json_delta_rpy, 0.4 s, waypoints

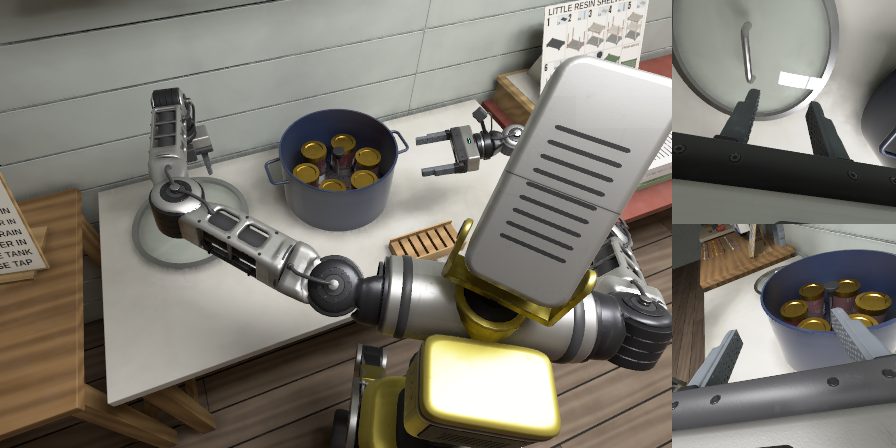R 493 71 247, -16 96 -24, 99 17 1, 96. L 399 629 188, 0 -1 -100, 51 -86 1, 50. Base. Camera -234 186 931, 58 8 -81, 15 -99 2

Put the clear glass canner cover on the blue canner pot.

{"right": {"position": {"x": 0.7, "y": -0.3, "z": 0.1}}, "left": {"position": {"x": -27.8, "y": 55.2, "z": -56.7}, "rotation": {"roll": 0.5, "pitch": 0.1, "yaw": 11.5}}, "base": {"forward": 0.0, "left": 0.1, "turn_left": 0.0}}
